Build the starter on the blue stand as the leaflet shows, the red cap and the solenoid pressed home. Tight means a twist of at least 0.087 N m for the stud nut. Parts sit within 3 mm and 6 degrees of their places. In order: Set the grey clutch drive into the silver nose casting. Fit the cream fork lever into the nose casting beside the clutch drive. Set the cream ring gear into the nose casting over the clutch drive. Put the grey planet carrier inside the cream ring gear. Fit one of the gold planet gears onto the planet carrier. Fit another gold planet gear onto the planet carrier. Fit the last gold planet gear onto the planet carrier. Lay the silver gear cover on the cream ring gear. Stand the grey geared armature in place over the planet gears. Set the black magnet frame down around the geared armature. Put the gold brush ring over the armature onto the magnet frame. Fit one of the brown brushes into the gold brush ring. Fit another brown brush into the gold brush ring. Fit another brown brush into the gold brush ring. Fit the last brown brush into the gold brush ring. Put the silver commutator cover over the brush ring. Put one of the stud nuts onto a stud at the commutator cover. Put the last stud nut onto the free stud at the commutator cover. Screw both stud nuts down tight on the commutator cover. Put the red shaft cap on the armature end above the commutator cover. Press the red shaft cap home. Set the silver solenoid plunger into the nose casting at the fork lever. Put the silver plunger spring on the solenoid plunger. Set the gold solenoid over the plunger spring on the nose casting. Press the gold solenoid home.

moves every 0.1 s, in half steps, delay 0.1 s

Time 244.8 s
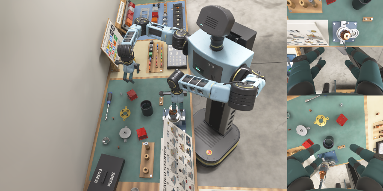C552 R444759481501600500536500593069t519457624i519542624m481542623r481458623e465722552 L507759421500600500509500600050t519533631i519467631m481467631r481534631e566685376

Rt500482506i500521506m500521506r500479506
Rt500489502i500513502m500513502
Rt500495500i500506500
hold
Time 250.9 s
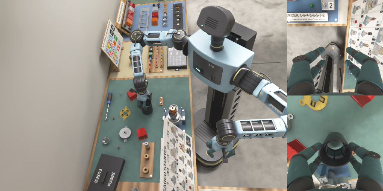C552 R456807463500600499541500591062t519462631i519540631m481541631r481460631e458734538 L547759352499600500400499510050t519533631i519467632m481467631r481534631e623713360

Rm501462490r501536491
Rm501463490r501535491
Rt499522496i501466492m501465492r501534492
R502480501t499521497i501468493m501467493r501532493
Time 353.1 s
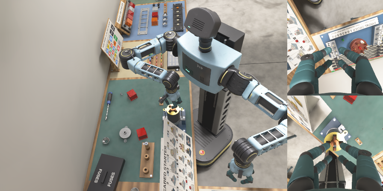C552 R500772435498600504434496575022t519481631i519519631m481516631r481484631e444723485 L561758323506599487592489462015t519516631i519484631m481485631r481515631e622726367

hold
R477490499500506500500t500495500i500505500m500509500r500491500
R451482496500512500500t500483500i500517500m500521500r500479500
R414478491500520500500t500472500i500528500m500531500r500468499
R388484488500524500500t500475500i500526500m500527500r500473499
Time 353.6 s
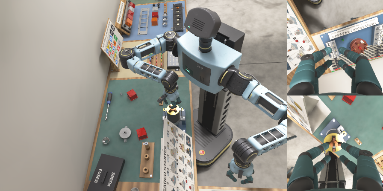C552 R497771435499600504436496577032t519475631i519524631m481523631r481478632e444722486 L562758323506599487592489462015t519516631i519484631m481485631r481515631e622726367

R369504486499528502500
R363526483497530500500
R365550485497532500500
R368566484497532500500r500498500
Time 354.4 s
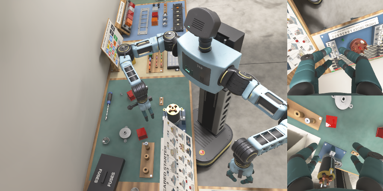C552 R458782429501600503463497593082t519451631i519549631m481549631r481450631e439728501 L561758323506599487592489462015t519516631i519484631m481485631r481515631e622726367

R374584487497532503500
R375584485497532503500
R376586486497532503500
R382590486497532503500
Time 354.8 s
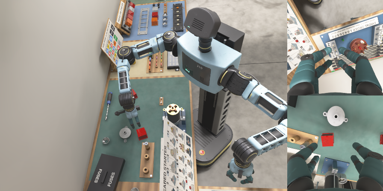C552 R438795426501600503480498598082t519451631i519549631m481549631r481450631e439734501 L561758323506599487592489462015t519516631i519484631m481485631r481515631e622726367

R398596489496532505500
R421600492496528505500
R451592496496520505500
R474574500
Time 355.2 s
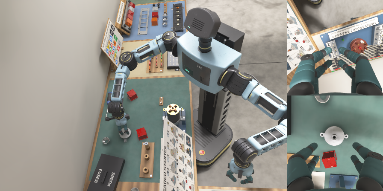C552 R421809424501600502497498600082t519451631i519549631m481549631r481450631e442740495 L561758323506599487592489462015t519516631i519484631m481485631r481515631e622726367

R490548500
hold
hold
R500502503
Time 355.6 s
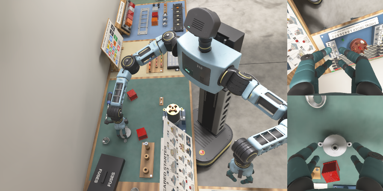C552 R417819423500600501502499600082t519451631i519549631m481549631r481450631e444744492 L561758323506599487592489462015t519516631i519484631m481485631r481515631e622726367

hold
hold
hold
R503512503498502499500
R505526504498504499500
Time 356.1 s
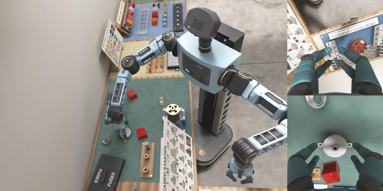C552 R417819423500600500502500600082t519451631i519549631m481549631r481450631e444744493 L561758323506599487592489462015t519516631i519484631m481485631r481515631e622726367

R505542504
R503548503
R502544501500502500500
R503534503
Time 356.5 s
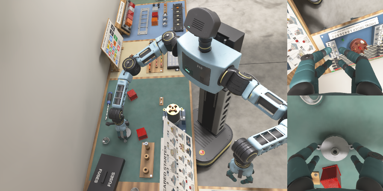C552 R418825423500600500503500600082t519451631i519549631m481549631r481450631e445746492 L561758323506599487592489462015t519516631i519484631m481485631r481515631e622726367

R502520504
hold
hold
R500500503
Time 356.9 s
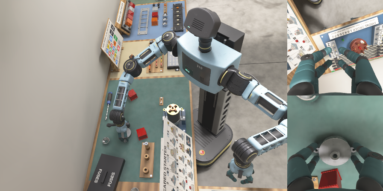C552 R418829424500600500504500600082t519451631i519549631m481549631r481450631e446749490 L561758323506599487592489462015t519516631i519484631m481485631r481515631e622726367

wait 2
Rt500512500i500488500m500489500r500513500
Rm500488500
Rt500502500i500499500m500499500r500502500
Rt500510499i500482498m500482498r500518498
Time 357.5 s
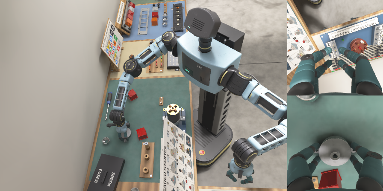C552 R418829423500600500504500600068t519459631i519542631m481543631r481458631e446749490 L561758323506599487592489462015t519516631i519484631m481485631r481515631e622726367

Rt500529494i500455487m500455487r500544487
Rt500545484i500437467m500436467r500563467
Rt500544483i500438465m500438466r500563465
R500494503t499539487i500443472m500443472r500557472
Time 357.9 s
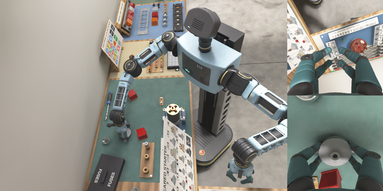C552 R418829423500600500504500600062t519461631i519539631m481539631r481461631e446749490 L561758323506599487592489462015t519516631i519484631m481485631r481515631e622726367

R500486503t499532491i500450480m500450480r500550480
R500472503t499525495i500458487m500458487r500541487
R500448503t499521497i500463491m500464491r500536491
R502422501500502500500t499519497i500467492m500467492r500532492
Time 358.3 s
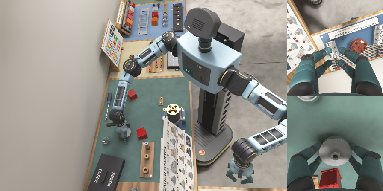C552 R418828423500600500504500600061t520462630i519540631m481540631r481461631e446748491 L561758323506599487592489462015t519516631i519484631m481485631r481515631e622726367

R507398501500512500500t499518497i500468493m500469493r500531493
R518380500500530500500
R537372499500546500500e480440525
R561374496498556499500t499520497i500467493m500468493r500533493
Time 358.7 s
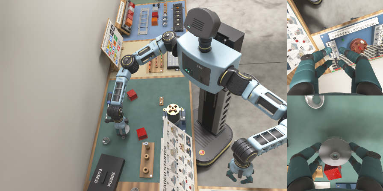C552 R419814423500600500510500600062t519461630i519540631m481540631r481461631e443742494 L561758323506599487592489462015t519516631i519484631m481485631r481515631e622726367

R582382495498558499500
R594388492500560500500
R602392493501560498500
R603394491501562498500i501466492m501467492r501534492
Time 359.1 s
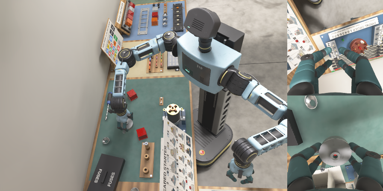C552 R429795422499600499539501592062t519461630i519540631m481540631r481461631e440733498 L561758323506599487592489462015t519516631i519484631m481485631r481515631e622726367

R606396491500562497500
R606396491500562497500
R606396491501560498500
R606396491501560498500
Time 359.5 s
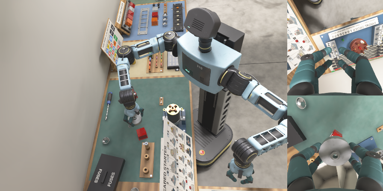C552 R445779420499600499567501574062t519461630i519540631m481540631r481461631e440727497 L561758323506599487592489462015t519516631i519484631m481485631r481515631e622726367

R607398490501560498500
R610404489500562497500
R614422490500560497500
R617446490500556500500
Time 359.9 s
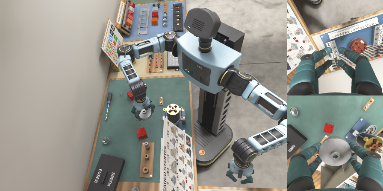C552 R462763418499600500587501548062t519461630i519540631m481540631r481461631e442720491 L561758323506599487592489462015t519516631i519484631m481485631r481515631e622726367

R607472492500548500500
R589492493500538500500
R561504496500526497500
R534506500
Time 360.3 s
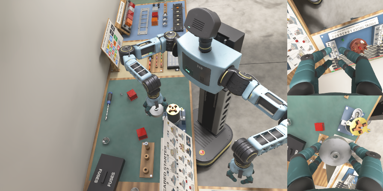C552 R480756416499600500598501520062t519461630i519540631m481540631r481461631e446716483 L562758323506599487592489462015t519516631i519484631m481485631r481515631e622726367

hold
hold
hold
hold
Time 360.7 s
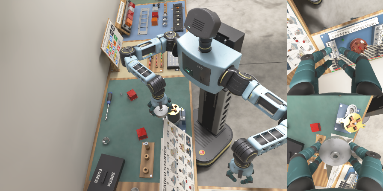C552 R483757416500600500599500516062t519461630i519540631m481540631r481461631e447716482 L561758323506599487592489462015t519516631i519484631m481485631r481515631e622726367

B499500499
B493505490
Ri501467492m501467492r501534492 B483513473
R505496504i501467492m501467492r501534492 B472522454
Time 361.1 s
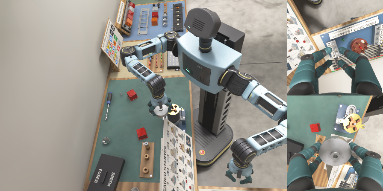C552 R483758417500600500599500515062t519461630i519540631m481540631r481461631e448716483 L560758323506599487591489460015t519516631i519484631m481485631r481515631e622726367

Ri501467492m501467492r501533492 B464529441
Ri501467492m501467492r501533492 B461532437
Ri501467492m501467492r501533492 B463530440
Ri501467492m501467492r501533492 B471524451
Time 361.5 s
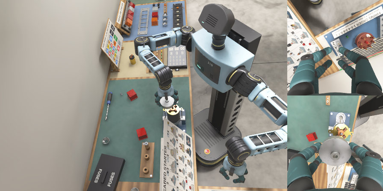C552 R494757430500600500600500498062t519461630i519540631m481540631r481461631e467716499 L554757325503599486584490446015t519516631i519484631m481485631r481515631e621727358

Ri501467492m501467492r501533492 B481515468
Ri501467492m501467492r501533492
Ri501467492m501467492r501533492
Ri501467492m502467492r501533492
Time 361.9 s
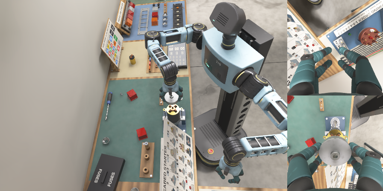C552 R499757435500600500600500491062t519461630i519540631m481540631r481461631e480716509 L551758325502599486579489440015t519516631i519484631m481485631r481515631e619726352

Ri502467492m502467492r502533492
Ri502467492m502467492r502533492
Ri502467492m502467492r502533492
Ri502467492m502467492r502533492
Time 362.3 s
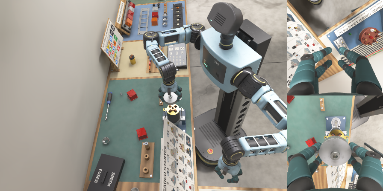C552 R498757435500600500600500491062t519461630i519540631m481540631r481461631e480716508 L550758325502599486579489440015t519516631i519484631m481485631r481515631e619726352

Ri502467492m502467492r502533492
Ri502467492m502467492r502533492
Ri502467492m502467492r502533492
Ri502467492m502467492r502533492
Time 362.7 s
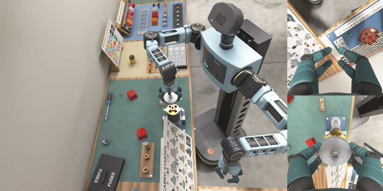C552 R498757435500600500600500491062t519461630i519540631m481540631r481461631e480716508 L550758325502599486579489440015t519516631i519484631m481485631r481515631e619726352

Ri502467492m502467492r502533492
Ri502467492m502467492r502533492
Ri502467492m502467492r502533492
R501512503i502467492m502467492r502533492
R503528503i502467492m502467492r502533492
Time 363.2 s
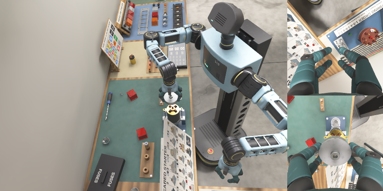C552 R498757435500600500600500491062t519461630i519540631m481540631r481461631e480716508 L550758325502599486579489440015t519516631i519484631m481485631r481515631e620726352

R503552503498498499500i502467492m502467492r502533492
R505572504i502467492m502467492r502533492
R503582503i502467492m502467492r502533492
R505582504498498499500i502467492m502467492r502533492
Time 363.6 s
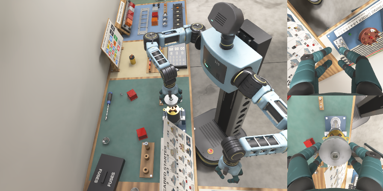C552 R498764435500600499600500491062t519461630i519540631m481540631r481461631e479719509 L550758325502599486579489440015t519516631i519484631m481485631r481515631e620726352

R504570502i502467492m502467492r502533492
R503556503i502467492m502467492r502533492
R503536503500498500500i502467492m502467492r502533492
Ri502467492m502467492r502533492
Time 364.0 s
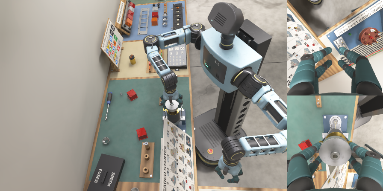C552 R499776435501600499600499492062t519461630i519540631m481540631r481461631e479725509 L550758325502599486579489440015t519516631i519484631m481485631r481515631e620726352

Ri502467492m502467492r502533492
Ri502467492m502467492r502533492
Ri502467492m502467492r502533492
Ri502467492m502467492r502533492
R501500503i502467492m502467492r502533492
R503504503i502467492m502467492r502533492
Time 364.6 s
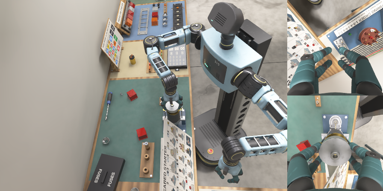C552 R499778435501600499600499493062t519461630i519540631m481540631r481461631e479726509 L550758325502599486579489440015t519516631i519484631m481485631r481515631e620726352

R502508505i502467492m502467493r502533492
R504512506i502467492m502467493r502533492
R502512505i502467492m503467493r502533492
R502512505i503466492m503467492r503533492
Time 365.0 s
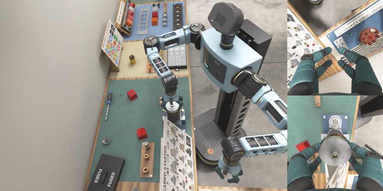C552 R499780435501600499600499493062t519461630i519540631m481540631r481461631e479727509 L550758325502599486579489440015t519516631i519484631m481485631r481515631e620726352

R501512503i503466492m503467492r503534492
R501514503497500501500i503466492m503467493r503534492
R501516503i503466492m503467493r503534492
R500514504i503466492m503467493r503533492
